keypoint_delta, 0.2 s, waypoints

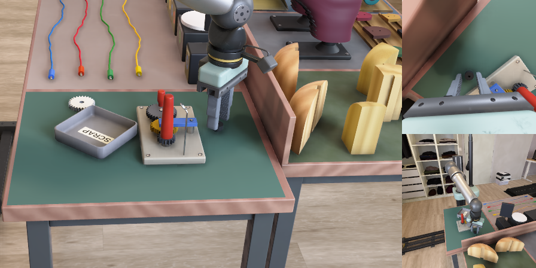R 82 614 1047, 0 100 0, -51 0 -86, 34. Camera 642, 4 53 85, 100 -8 0

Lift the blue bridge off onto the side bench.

R500485500504499497496499503
